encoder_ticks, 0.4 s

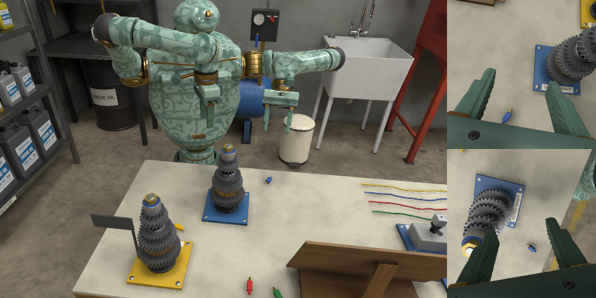R joints 146 8 -114 87 -75 96 117, 472 -7 1087, 1 0 -100, -99 -16 -1, 55. L joints 126 67 -96 133 101 -79 -110, 497 214 1044, 59 -25 -77, -39 -92 -1, 58. Torso joints 238. Base. Camera 1275 -117 1534, -81 16 -57, 19 98 1
3708,2142,755,3037,1193,3144,3384,55,3480,2807,952,3562,3196,1150,802,58,238,0,0,2048

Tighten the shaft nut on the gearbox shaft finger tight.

done
